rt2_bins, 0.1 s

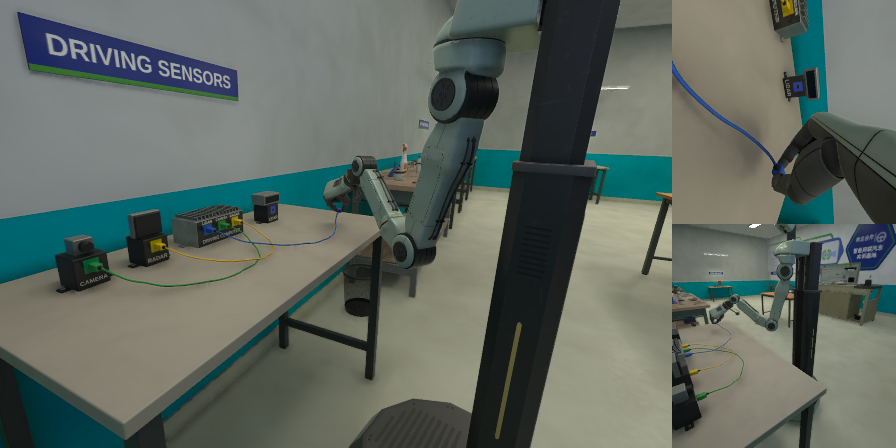R 589 -246 70, 23 -63 -74, 94 35 0, 2, tips 19 40 148, 21 70 150, 8 53 78, -13 50 69. Base. Camera -163 783 351, 58 -77 -26, -80 -60 3

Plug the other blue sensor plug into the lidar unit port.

0 134 134 130 127 129 140 255 128 128 128 128 128 128 128 128 128 128 128 127 128 128 128
